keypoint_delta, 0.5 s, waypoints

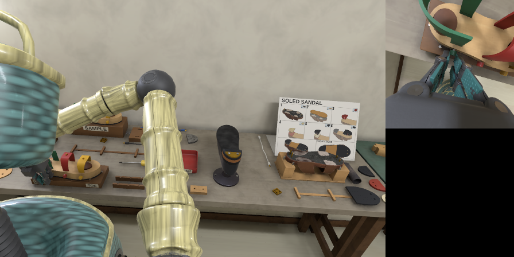R -526 727 728, 0 95 31, 100 0 0, 13. Base. Camera 787, 4 53 84, 100 -7 0

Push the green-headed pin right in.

R500500502513500501487500501 B500500500
